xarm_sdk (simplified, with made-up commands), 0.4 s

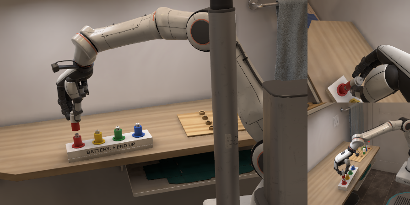R 494 570 155, 0 -1 -100, 82 57 -1, 19, tips 21 47 177, 34 87 178, 9 87 178, -15 60 80, -31 59 72. Camera -914 320 639, 95 -2 -31, -4 -100 -8
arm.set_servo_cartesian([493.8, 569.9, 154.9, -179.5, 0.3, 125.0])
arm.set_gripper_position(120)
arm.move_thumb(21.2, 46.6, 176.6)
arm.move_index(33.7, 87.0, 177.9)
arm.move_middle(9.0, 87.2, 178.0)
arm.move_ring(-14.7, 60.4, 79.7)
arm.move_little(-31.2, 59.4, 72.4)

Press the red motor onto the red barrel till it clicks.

arm.set_servo_cartesian([494.7, 570.1, 151.8, -179.7, -0.1, 124.8])
arm.set_gripper_position(27)
arm.move_thumb(22.0, 57.9, 173.3)
arm.move_index(32.6, 80.8, 176.0)
arm.move_middle(8.8, 81.5, 175.9)
arm.move_ring(-14.9, 60.9, 79.3)
arm.move_little(-30.5, 59.3, 72.4)
